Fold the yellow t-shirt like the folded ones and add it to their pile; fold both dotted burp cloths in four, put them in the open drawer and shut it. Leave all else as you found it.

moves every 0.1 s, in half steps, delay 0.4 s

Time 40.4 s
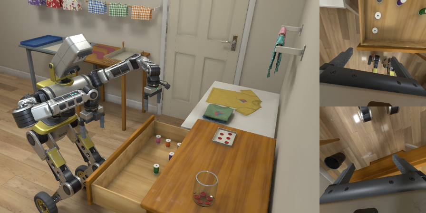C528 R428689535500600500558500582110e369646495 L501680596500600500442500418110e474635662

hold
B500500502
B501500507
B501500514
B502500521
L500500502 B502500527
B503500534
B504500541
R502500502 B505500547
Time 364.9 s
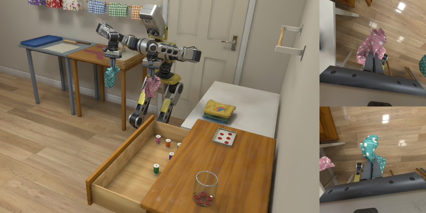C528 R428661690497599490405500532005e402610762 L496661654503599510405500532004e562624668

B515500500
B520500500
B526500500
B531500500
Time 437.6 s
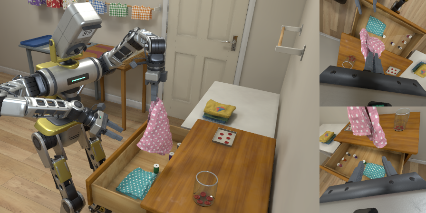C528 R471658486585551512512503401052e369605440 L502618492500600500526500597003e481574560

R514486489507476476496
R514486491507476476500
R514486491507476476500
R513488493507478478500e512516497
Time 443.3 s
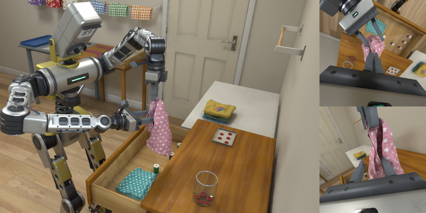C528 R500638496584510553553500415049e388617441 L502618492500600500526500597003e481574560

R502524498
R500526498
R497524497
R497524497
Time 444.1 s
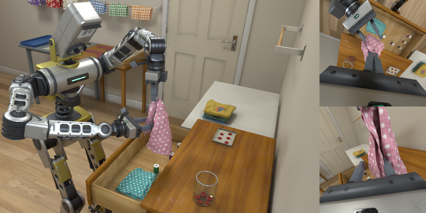C528 R500648495584510554554500416049e389622441 L502618492500600500526500597003e481574560

hold
hold
hold
hold
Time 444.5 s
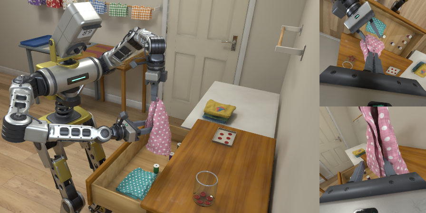C528 R500650494584510554554500416049e389624442 L502618492500600500526500597003e481574560

hold
hold
hold
hold
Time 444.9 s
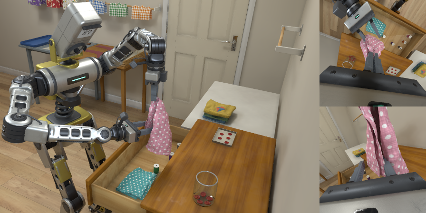C528 R500650494584510554554500416049e389624442 L502618492500600500526500597003e481574560

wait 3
R500500498500500500491
R499500496
R499500496500500500491
R499500496
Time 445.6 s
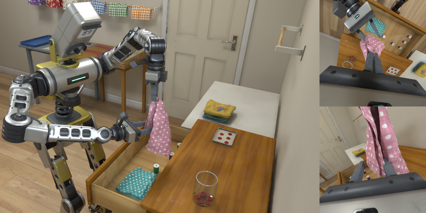C528 R500650494584510553554500416049e389624442 L502618492500600500526500597003e481574560

R500500498500500500491
R500500498
R498500498500500500491
R499500496
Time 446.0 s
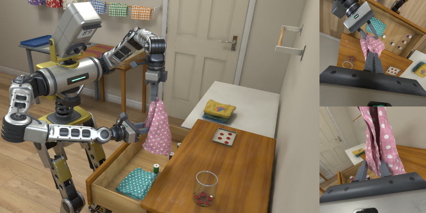C528 R500650493584510553554500416022e388624441 L502618492500600500526500597003e481574560

R500500498500500500494
R500500498
R500500500500500500497
hold
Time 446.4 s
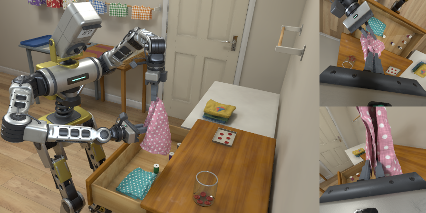C528 R500650493584510553554500416005e388624441 L502618492500600500526500597003e481574560

R500500500
hold
hold
hold
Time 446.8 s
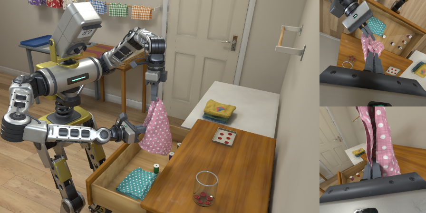C528 R500650493584510553554500416003e388623441 L502618492500600500526500597003e481574560

R500500500498500502500 L500500500500498500500
R498500498497504505500 L500502502498494500500
R495500497494508510500 L501504504495488503500
R490502492493512516500 L501506506491480506500
R490502490490516521500 L501508506489474507500e523502530
R488502490489518523500 L504510507489472507500
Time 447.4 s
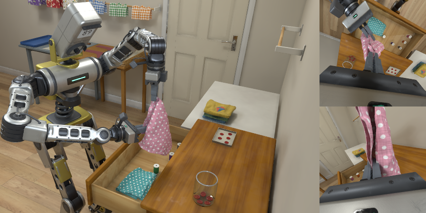C528 R500650493584512553553500416003e388623441 L502618492500600500525500597003e481574560

R488502492489518523500 L504514507490474508500
R488504490491516523500 L504514507490474508500
R486506491491514523500e504444507 L504514507492474508500
R483506496489508525500e510418516 L504516509492476508500
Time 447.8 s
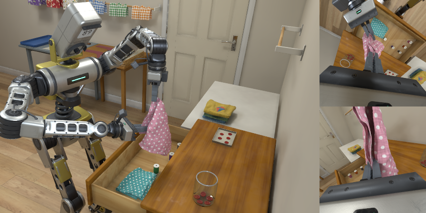C528 R497651491587527542543501410003e385618440 L502620493496600492507508599003e485574566

R481506496490506527500e514400528 L504518509492476510500
R481508496490504529500e519392541 L504520509490476510500
R480508494490506529500e521398547 L504522507492476510500e521510532
R481506490490506529500e515424542 L504522509492476510500e525516531
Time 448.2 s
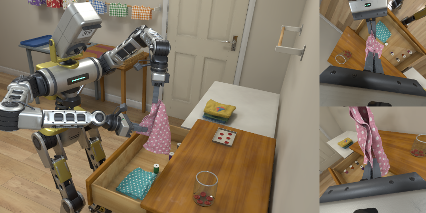C528 R495651489585542532535500406003e386606442 L503623494493599486490514599003e488574573

R482506492490506529500e509464523 L504524507492478510500e521514532
R484508493490502529500e505500503 L504524507490478510500
R486506493492498526500 L504522507492476512500
R490504490491492525500 L504520507493476514500
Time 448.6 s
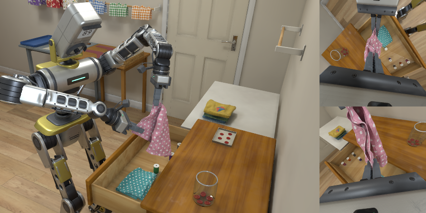C528 R490653488576560525531500405003e389587450 L504627496489597478472518594003e493575579

R492500490490484521500 L504520507493476514500
R492500492490480519500 L504522509493476516500
R493498489492480518500 L502522510493474516500e519518531
R493496489492478518500 L502522510491474516500e521524532
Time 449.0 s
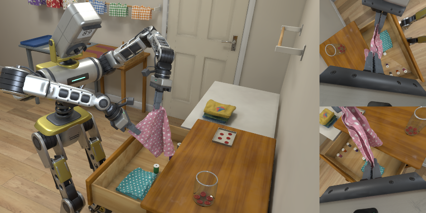C528 R487654486562576520531499405003e390588451 L504632498486594470455521587003e496578585

R495498489490478519500 L502520508491476516500e517522531
R495498489490478519500 L502522508493476516500
R496500491490478519500 L502520508493476516500
R498500492491476516500 L500520508493478516500
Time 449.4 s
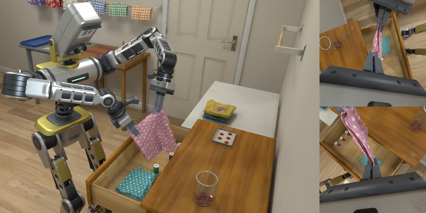C528 R485654484545586523546499411003e393591450 L505637500481590461436519574003e499581592

R502500491490476512500 L500518508495480515500
R504502491492474508500 L499518506497482515500
R506502490491472506500 L499518506497484515500e510522518
R508502490491472506500 L499520506495484515500e513530522
